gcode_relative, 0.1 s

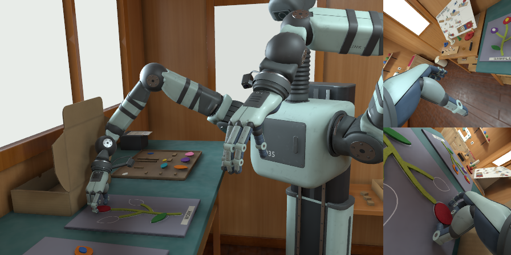R 480 -411 8, 2 1 -100, 80 60 2, 33, tips 13 8 92, 13 71 92, 6 36 59, -8 34 53. L 504 165 292, 0 0 -100, -100 0 0, 81, tips 13 10 103, 18 -89 104, 3 -89 105, -11 -90 102. Base. Camera 971 526 475, -67 -71 -21, -72 69 -3

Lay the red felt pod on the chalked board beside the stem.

T1 G91 G1 X-0.7 Y-0.6 Z4.1 A0.0 B0.0 C-1.0 S33.6
